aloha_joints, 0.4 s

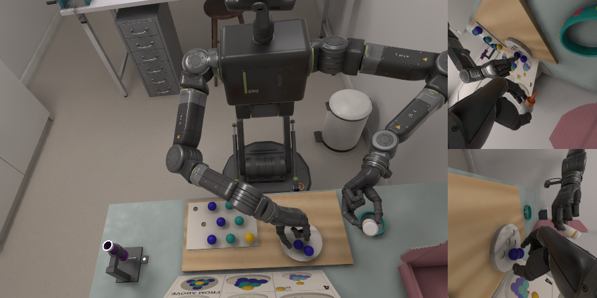R joints 67 13 -51 80 74 -65 -75, 583 64 61, 57 23 -79, -37 93 0, 24, tips 15 20 124, 15 74 126, 6 43 71, -10 41 63, -21 40 58. L joints 102 71 -109 121 -10 -18 -15, 568 232 163, 99 3 10, -7 91 42, 27, tips 15 -24 124, 23 -66 126, 7 -66 125, -10 -42 59, -21 -41 54. Torso joints 243. Base. Camera 845 -33 930, -56 -12 -82, -2 99 -13
[1.772, 1.237, -1.903, 2.112, -0.168, -0.320, -0.267, 0.28, 0.015, -0.024, 0.124, 0.023, -0.066, 0.126, 0.007, -0.066, 0.125, -0.010, -0.042, 0.059, -0.021, -0.041, 0.054, 1.166, 0.224, -0.889, 1.397, 1.283, -1.140, -1.315, 0.25, 0.015, 0.020, 0.124, 0.015, 0.074, 0.126, 0.006, 0.043, 0.071, -0.010, 0.041, 0.063, -0.021, 0.040, 0.058, 0.243, 0.000, 0.000, 0.000]

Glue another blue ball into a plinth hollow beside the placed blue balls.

[1.772, 1.237, -1.903, 2.112, -0.168, -0.321, -0.267, 0.13, 0.016, -0.030, 0.123, 0.023, -0.061, 0.125, 0.007, -0.065, 0.126, -0.010, -0.042, 0.059, -0.021, -0.040, 0.054, 1.097, 0.466, -0.817, 1.743, 1.248, -1.208, -1.055, 0.25, 0.015, 0.019, 0.124, 0.015, 0.074, 0.126, 0.006, 0.043, 0.073, -0.010, 0.041, 0.066, -0.021, 0.040, 0.058, 0.243, 0.000, 0.000, 0.000]
